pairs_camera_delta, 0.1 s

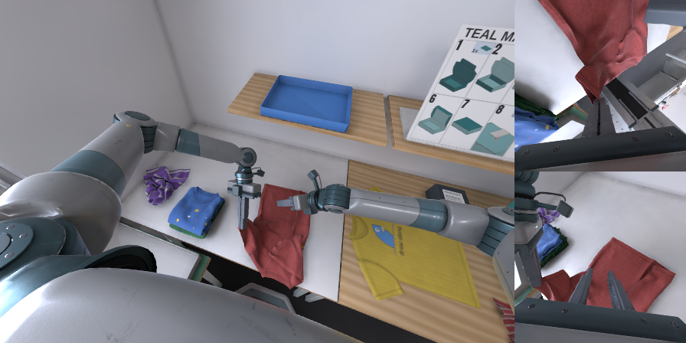R 111 127 765, -46 19 87, 88 -5 48, 36. L -56 203 713, -4 99 13, 78 11 -61, 2. Base. Head 18 52. Camera 1595, 0 -61 -79

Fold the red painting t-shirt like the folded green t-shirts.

R: position x=+11 y=-24 z=+26 rotation rx=-8.1 ry=+1.8 rz=+4.3 | L: position x=+7 y=+0 z=-3 rotation rx=+2.4 ry=-11.0 rz=-2.9 grip=-2 | base forward=+0 left=+0 turn_left=+0.0
